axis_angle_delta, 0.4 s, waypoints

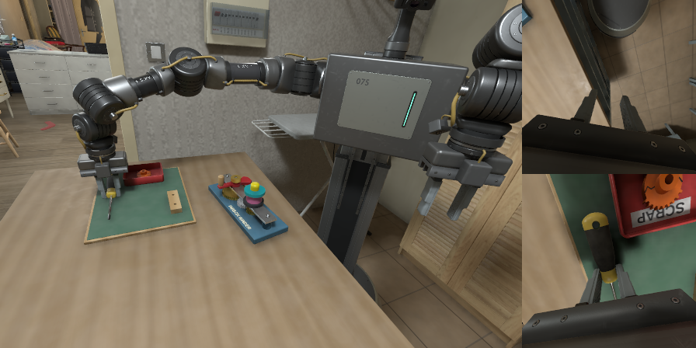R 550 -652 27, -3 -3 -100, -73 68 0, 26. L 472 140 206, 0 0 -100, -24 97 0, 42. Base. Camera 970 -24 462, -82 -32 -47, -40 91 8

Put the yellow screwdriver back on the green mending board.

right position: -0.1 0.0 0.0; gripper: 4.6
left position: 0.0 0.0 0.0; rotation: -0.75 0.08 0.66 0.1
base: 0.0 0.0 0.0
